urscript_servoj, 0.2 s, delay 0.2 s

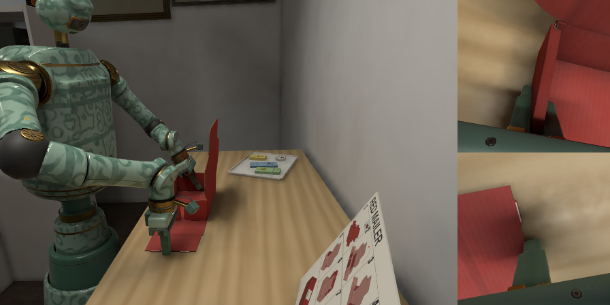R joints 63 53 -89 98 89 -83 73, 421 -294 13, -1 -3 -100, 1 -100 3, 0. L joints 35 28 -64 109 43 -100 97, 442 111 26, 48 0 -88, 0 -100 0, 9. Torso joints 369. Base. Camera 657 -991 490, -8 96 -29, 100 7 -3
servoj([1.0989, 0.9252, -1.5526, 1.7173, 1.5584, -1.4539, 1.2778]) # right
rq_move(255) # right
servoj([0.6038, 0.4927, -1.1241, 1.8999, 0.7508, -1.7516, 1.6899]) # left
rq_move(234) # left
set_torso([0.369])
set_base([0.000, 0.000, 0.0000])

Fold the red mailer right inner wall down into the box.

servoj([1.1462, 0.9359, -1.5465, 1.7836, 1.6122, -1.5200, 1.3378]) # right
rq_move(254) # right
servoj([0.5988, 0.4943, -1.1302, 1.8991, 0.7251, -1.7364, 1.6941]) # left
rq_move(255) # left
set_base([0.000, 0.000, -0.0003])
